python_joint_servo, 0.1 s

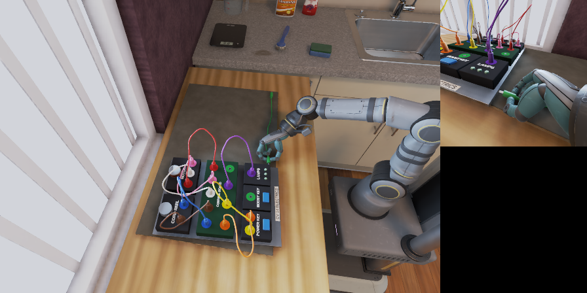R joints 22 -3 -1 116 59 54 -40, 463 2 909, 1 63 -78, 100 -1 0, 1, tips 15 28 90, 15 47 91, 6 37 59. Torso joints 358. Base. Camera 548 506 1623, 9 -61 -79, -99 -14 -1
arm.servo_j([0.377, -0.044, -0.021, 2.031, 1.027, 0.941, -0.703])
arm.gripper.move(0.001)
arm.move_thumb(0.015, 0.028, 0.090)
arm.move_index(0.015, 0.047, 0.091)
arm.move_middle(0.006, 0.037, 0.059)
torso.move(0.358)
base.move(0.000, 0.000, 0.000)

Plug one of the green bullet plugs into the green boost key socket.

arm.servo_j([0.379, -0.060, -0.022, 2.000, 0.998, 0.967, -0.655])
arm.gripper.move(0.000)
arm.move_thumb(0.015, 0.033, 0.088)
arm.move_index(0.017, 0.041, 0.089)
arm.move_middle(0.006, 0.037, 0.056)
